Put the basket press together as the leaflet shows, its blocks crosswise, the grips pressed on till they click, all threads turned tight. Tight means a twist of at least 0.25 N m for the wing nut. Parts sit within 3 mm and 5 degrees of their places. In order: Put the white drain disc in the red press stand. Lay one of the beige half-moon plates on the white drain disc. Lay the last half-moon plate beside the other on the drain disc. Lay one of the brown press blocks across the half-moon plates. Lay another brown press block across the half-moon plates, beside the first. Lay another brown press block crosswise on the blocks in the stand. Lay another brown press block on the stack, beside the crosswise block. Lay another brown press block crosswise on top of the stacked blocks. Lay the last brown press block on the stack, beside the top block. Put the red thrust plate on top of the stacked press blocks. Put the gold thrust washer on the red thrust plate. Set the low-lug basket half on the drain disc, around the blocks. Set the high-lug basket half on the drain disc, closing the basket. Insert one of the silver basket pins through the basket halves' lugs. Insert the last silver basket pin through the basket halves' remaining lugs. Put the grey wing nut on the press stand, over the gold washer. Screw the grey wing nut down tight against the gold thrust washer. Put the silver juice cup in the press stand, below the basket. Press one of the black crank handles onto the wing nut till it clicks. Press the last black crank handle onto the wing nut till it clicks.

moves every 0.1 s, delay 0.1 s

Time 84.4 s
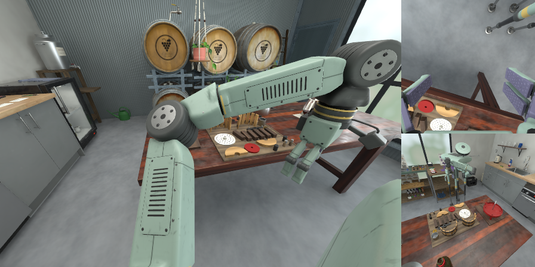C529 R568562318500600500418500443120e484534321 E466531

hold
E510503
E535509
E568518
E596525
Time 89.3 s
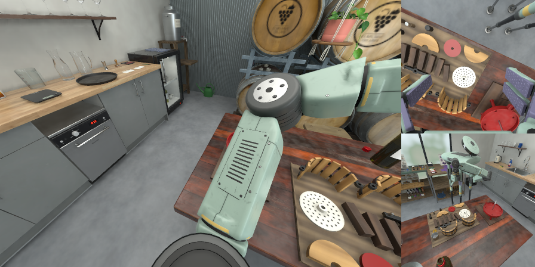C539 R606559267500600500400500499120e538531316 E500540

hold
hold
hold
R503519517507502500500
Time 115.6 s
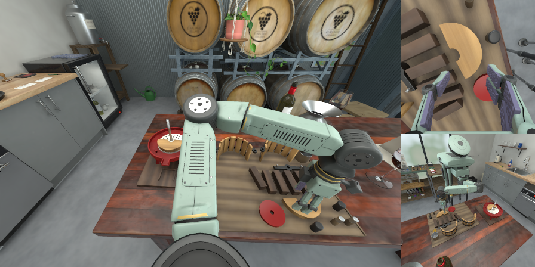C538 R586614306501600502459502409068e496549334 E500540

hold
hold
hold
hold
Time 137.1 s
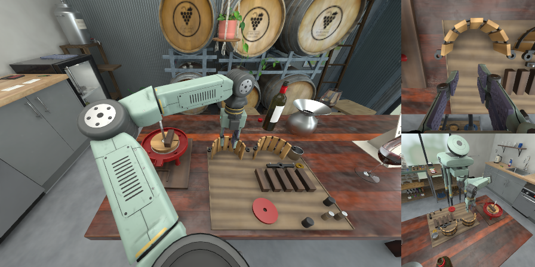C538 R531596353500600500600500500035e449545316 E500540

R551522481
R549522481
R544520483500499500500
R538517485
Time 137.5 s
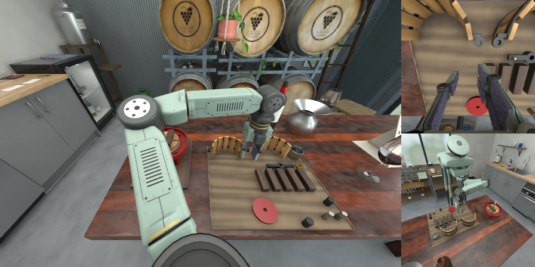C538 R552605345500600500600500500035e464546325 E500540

R528512489
R518508493
R508504497
R503501500
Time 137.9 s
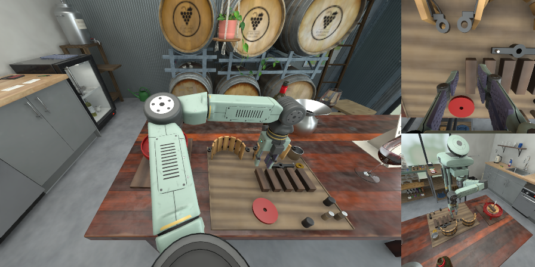C538 R565611341499600500600501501035e476547330 E500540

R500500500500500499500
hold
R500502500
R501513501
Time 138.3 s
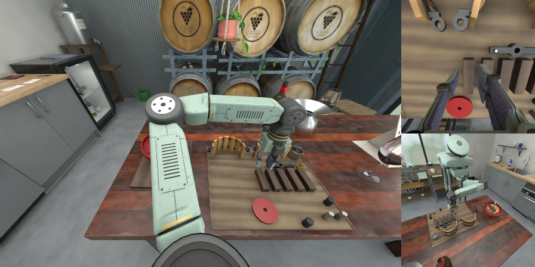C538 R566611340500600500600500501035e476547330 E500540

R502525501500501500500
R502528500
R501524500
R500517500
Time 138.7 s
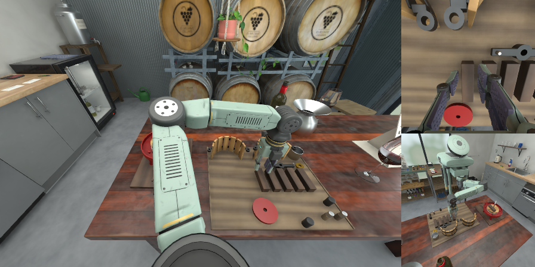C539 R566619341500600500600500500035e477551332 E500540

R500511500
R500505500
R500502500
hold
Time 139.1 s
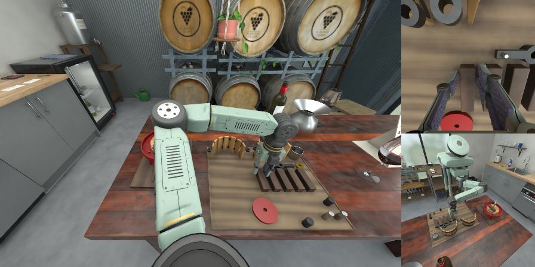C538 R566625341500600500600500500035e477553332 E500540

R500500500500500500481
hold
hold
hold
hold
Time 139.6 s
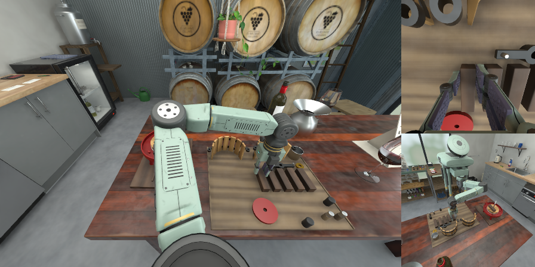C538 R566625341500600500600500500027e477553332 E500540

hold
hold
hold
hold
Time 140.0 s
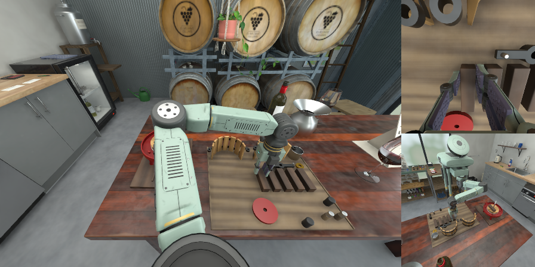C538 R566625341500600500600500500027e477553332 E500540

hold
R500482500
R497465500500501500500
R485459498500510500500e485487491
R472462497500519500500e472493488
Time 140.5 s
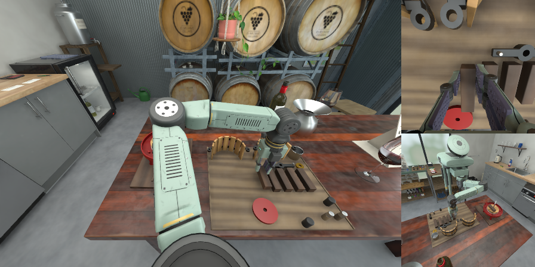C538 R566618341500600500600500500027e476550331 E500540

R461469496499527500500
R456474495499530501500
R453476494500533501500
R453477492500533501500
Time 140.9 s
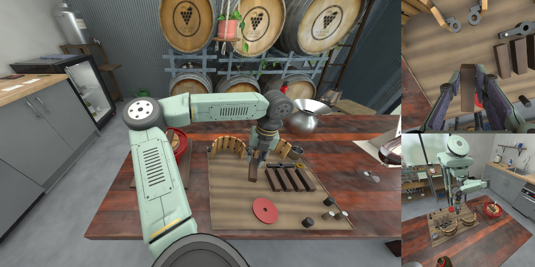C538 R551603339501600500594500465027e461548325 E500540

R454477492499532501500
R454477492499532501500e464503475
R453477493500533501500e465499471
R453476494500533501500e467495467
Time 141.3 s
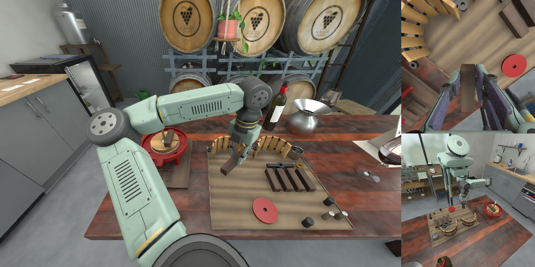C539 R532593336501600500567500426027e445550315 E500540

R453476496499533501500e468493464
R453476498499533500500e472489461
R453476501500533500500e476487460
R454476505500533501500e481487463
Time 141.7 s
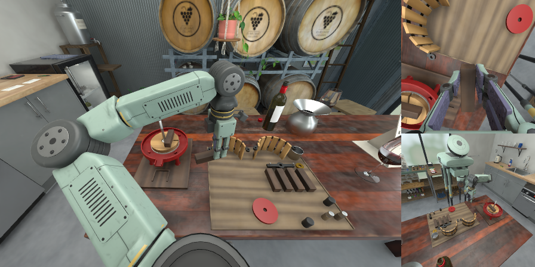C538 R512583334501600500526500403027e432548300 E500540

R456476511500532501500e487491472
R457476516500533501500e491493478
R457476520500533501500e495491482
R457476522500533501500e498489486
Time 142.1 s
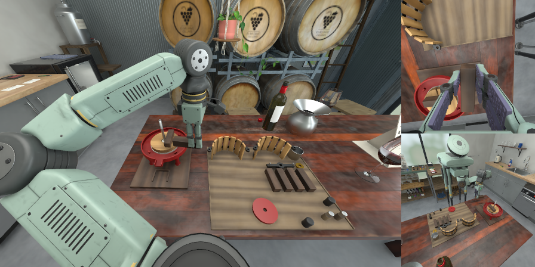C538 R493573337501600500478500402027e425544287 E500540

R460477523501531501500e501488490
R459478525501532501500e503487493
R460484525501532501500e502493497
R460491525501533500500e501496499
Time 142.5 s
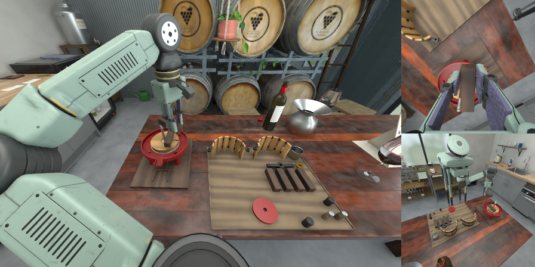C538 R476563347501600500436500423027e425540282 E500540

R460498523501532501500e500499500
R458502522501532501500e501498500
R457507521501533501500e499503500
R458513519501531501500e497510503
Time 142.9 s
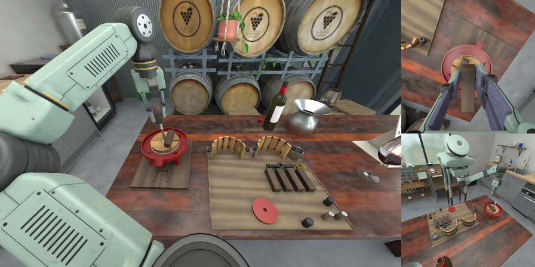C538 R458561356501600500408501462027e425539282 E500540

R465526515501525501500e492519503
R474540511500519501500
R487547506500511501500e489518493
R496544502e492509489
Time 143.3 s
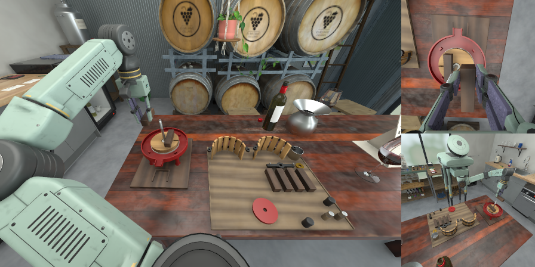C538 R443571363501600499400501499027e422546283 E500540

R500532500e494507491
R500521500
R500510500
hold
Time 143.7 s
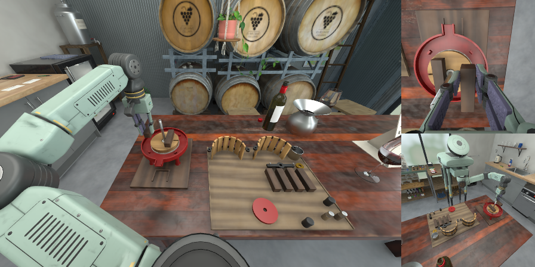C538 R442586363500600500400500502027e420550279 E500540

R500500500
hold
R502502500
R511512500500499500500
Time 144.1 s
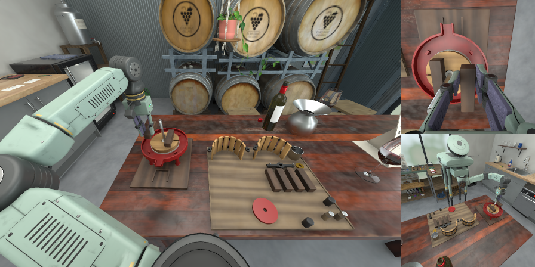C538 R442587363500600500400500502027e419551279 E500540

R518523499500498500500
R516525499
R509521499
R503515500
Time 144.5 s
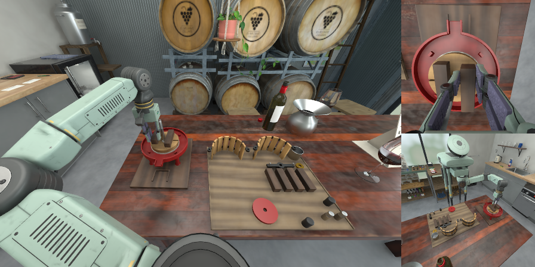C538 R448595363500600500400500501027e419554280 E500540

R501509500
R501504500
hold
hold
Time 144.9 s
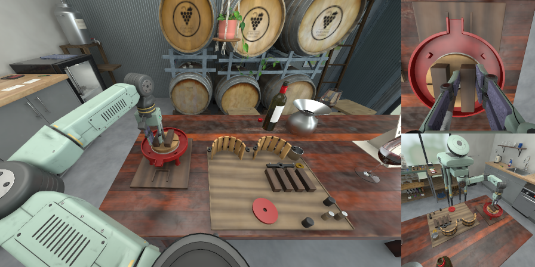C538 R449599363500600500400500501027e418556280 E500540

hold
R500500500500500500510
R500500500500500500508
hold
hold
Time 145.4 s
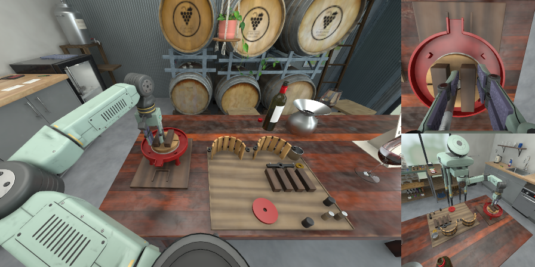C538 R449599363500600500400500501035e418556280 E500540

R500492500
R500477500
R500461500
R500451500
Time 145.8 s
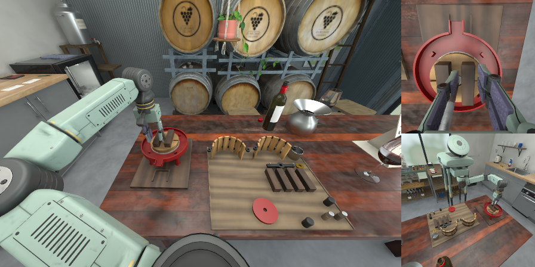C538 R449593363500600500400500501035e419554280 E500540

R506449499
R517452496
R533468493
R549486490e511483506
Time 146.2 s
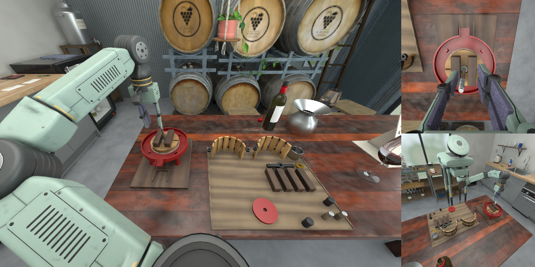C538 R453572362500600500400500500035e423544282 E500540

R558502489
R560512488
R559518488
R559522488
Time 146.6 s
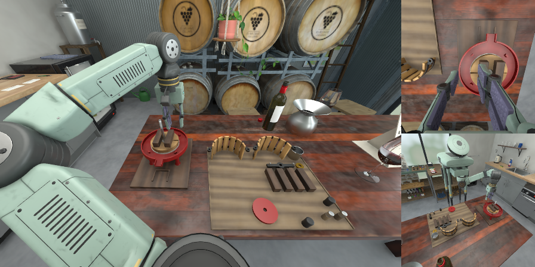C538 R478573357499600500400499501035e427539286 E500540

R557522489
R557523489e516496521
R557523489e517506529
R557523488e519514534
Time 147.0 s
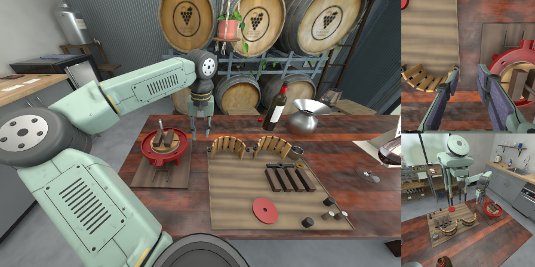C538 R502583353499600500400499500035e433538294 E500540

R559524489
R557523489
R558522488e532514537
R557522488e535517537
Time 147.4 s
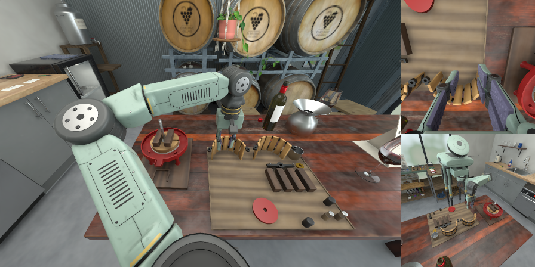C538 R526592348499600500400499500035e443541309 E500540

R558524488
R557523488
R557522489
R556522489500499499500
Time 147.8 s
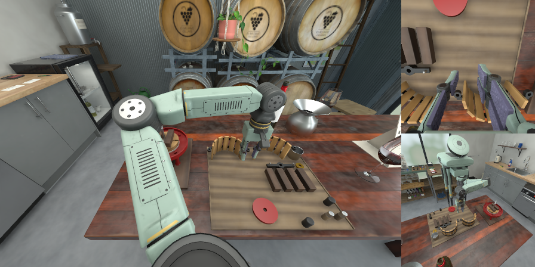C538 R551602343499600500400499501035e460545323 E500540

R553521490
R547518491
R538515493
R525510496
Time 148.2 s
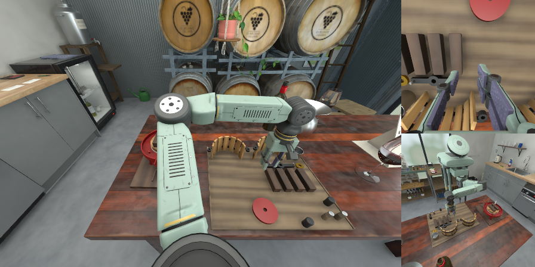C538 R573610339500600500400500500035e481548332 E500540

R514506498
R506502499
hold
hold
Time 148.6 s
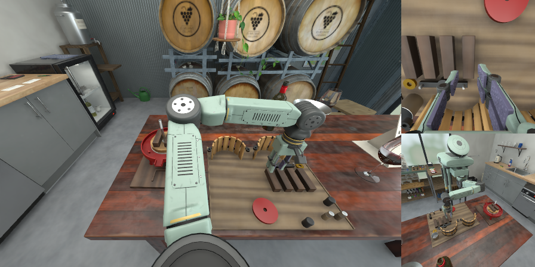C538 R578613338500600500400500500035e488549333 E500540

hold
R499513500
R499526500500499500500
R499529500
R500524500
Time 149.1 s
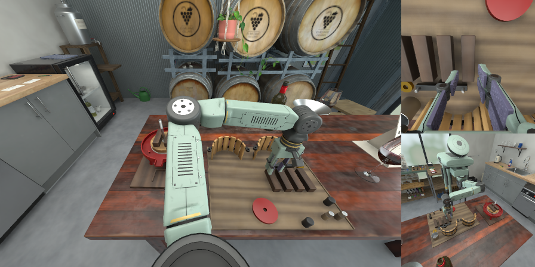C538 R578618338500600500400500499035e487551334 E500540

R500517499
R500511500
R500506500
hold
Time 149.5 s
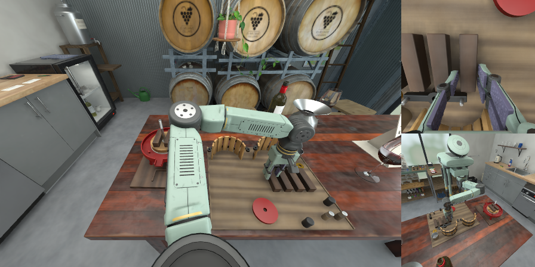C538 R578626338500600500400500499035e488555335 E500540

hold
R500499500500500500481
hold
hold
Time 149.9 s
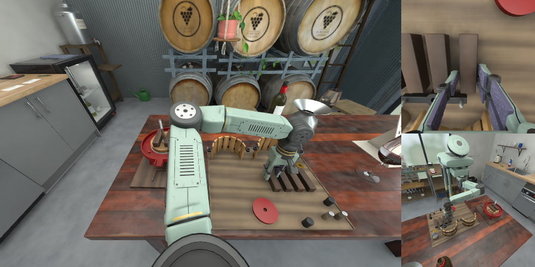C538 R578626338500600500400500499034e488555335 E500540

hold
hold
hold
hold
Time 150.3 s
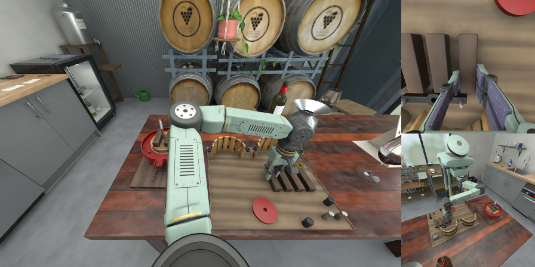C538 R578626338500600500400500499027e488555335 E500540

hold
hold
hold
R500483500
R497466500500499500500
